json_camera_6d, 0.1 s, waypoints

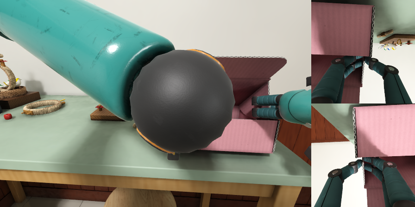R 244 8 324, 7 3 100, -100 -2 7, 0, tips 0 -8 144, 12 7 145, -12 8 145. L 35 5 342, 7 3 100, -100 -4 7, 0, tips 0 10 144, 12 -6 146, -12 -7 145. Base. Head 5 19. Camera 224, 0 -95 -32
{"right": {"position": [0.244, 0.008, 0.324], "rotation": [-0.018, 0.999, -0.027, -0.997, -0.016, 0.071], "gripper": 0.000, "thumb": [0.000, -0.008, 0.144], "index": [0.012, 0.007, 0.145], "middle": [-0.012, 0.008, 0.145]}, "left": {"position": [0.035, 0.005, 0.342], "rotation": [-0.040, 0.999, -0.025, -0.997, -0.038, 0.074], "gripper": 0.000, "thumb": [0.000, 0.010, 0.144], "index": [0.012, -0.006, 0.146], "middle": [-0.012, -0.007, 0.145]}, "base": [0.000, 0.000, 0.000], "head": [0.080, 0.331]}

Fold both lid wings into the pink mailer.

{"right": {"position": [0.246, -0.004, 0.323], "rotation": [-0.018, 0.993, -0.114, -0.997, -0.010, 0.072], "gripper": 0.004, "thumb": [0.000, -0.012, 0.144], "index": [0.012, 0.010, 0.145], "middle": [-0.012, 0.011, 0.145]}, "left": {"position": [0.034, -0.007, 0.342], "rotation": [-0.048, 0.993, -0.112, -0.996, -0.040, 0.074], "gripper": 0.005, "thumb": [0.000, 0.013, 0.144], "index": [0.012, -0.009, 0.146], "middle": [-0.012, -0.010, 0.145]}, "base": [0.000, 0.000, 0.000], "head": [0.074, 0.327]}
